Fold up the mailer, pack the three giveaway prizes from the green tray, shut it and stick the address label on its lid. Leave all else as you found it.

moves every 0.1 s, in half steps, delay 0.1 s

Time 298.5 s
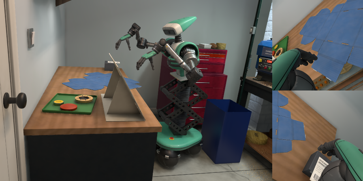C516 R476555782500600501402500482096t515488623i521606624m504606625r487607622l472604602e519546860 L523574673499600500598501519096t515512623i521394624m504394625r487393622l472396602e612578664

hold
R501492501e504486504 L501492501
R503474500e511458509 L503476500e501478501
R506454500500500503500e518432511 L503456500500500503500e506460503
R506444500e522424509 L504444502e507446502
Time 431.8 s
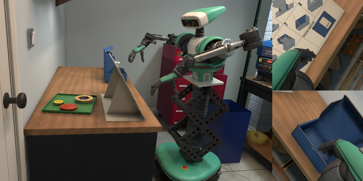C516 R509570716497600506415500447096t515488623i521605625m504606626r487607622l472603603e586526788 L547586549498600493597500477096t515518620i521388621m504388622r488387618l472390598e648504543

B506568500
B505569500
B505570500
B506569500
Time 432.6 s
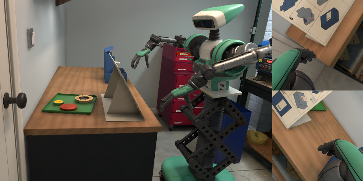C516 R516570656497600506415500447096t515488623i521605625m504606626r487607622l472603603e593526731 L554586489498600493597500478096t515518620i521388621m504388622r488387618l472390598e655504486

B505562500
B505560500
B505557500
B505553500
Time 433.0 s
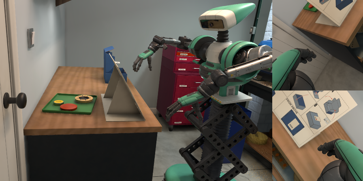C516 R520570630497600506415500447096t515488623i521605625m504606626r487607622l472603603e596526706 L557586464498600494597500478096t515518620i521388621m504388622r488387618l472390598e658504461

B504549500
B504546500
B503542500
B503538500
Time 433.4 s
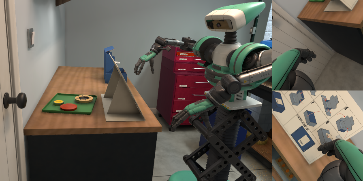C516 R522570611497600506415500447096t515488623i521605625m504606626r487607622l472603603e599526687 L560586444498600494597500478096t515518620i521388621m504388622r488387618l472390598e660504442

B503533501
B503528500
B502523500
B501519500
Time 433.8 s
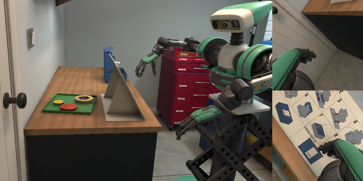C516 R523570600497600506415500447096t515488623i521605625m504606626r487607622l472603603e600526675 L561586433498600494597500478096t515518620i521388621m504388622r488387618l472390598e662504430

B501514500
B501508500
hold
R498502504 B499503497
